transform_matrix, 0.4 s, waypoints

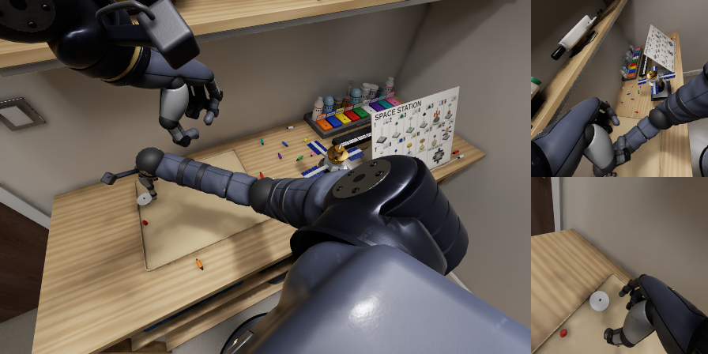R 677 -148 90, 3 17 -99, 97 -23 -1, 42, tips 15 7 124, 15 86 125, 6 44 74, -10 40 66, -22 40 59. L 339 -201 477, 0 -1 -100, -25 97 -1, 10, tips 18 -29 106, 18 -65 108, 7 -43 74, -10 -40 66, -21 -40 59. Base. Head -51 51. Camera 98 -59 694, 40 -49 -78, -78 -63 0
right matrix: 0.223 0.974 0.033 0.677 0.960 -0.225 0.167 -0.148 0.170 -0.005 -0.985 0.090; gripper: 0.042; thumb: 0.015 0.007 0.124; index: 0.015 0.086 0.125; middle: 0.006 0.044 0.074; ring: -0.010 0.040 0.066; little: -0.022 0.040 0.059
left matrix: -0.969 -0.248 0.002 0.339 -0.248 0.969 -0.006 -0.201 0.000 -0.006 -1.000 0.477; gripper: 0.010; thumb: 0.018 -0.029 0.106; index: 0.018 -0.065 0.108; middle: 0.007 -0.043 0.074; ring: -0.010 -0.040 0.066; little: -0.021 -0.040 0.059
base: 0.000 0.000 0.000
head: -0.887 0.894

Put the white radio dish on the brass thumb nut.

right matrix: 0.226 0.973 0.039 0.711 0.959 -0.229 0.169 -0.122 0.173 -0.001 -0.985 0.075; middle: 0.005 0.043 0.074; ring: -0.010 0.041 0.066; little: -0.021 0.040 0.059
left middle: 0.007 -0.044 0.073; ring: -0.010 -0.040 0.065; little: -0.022 -0.040 0.059
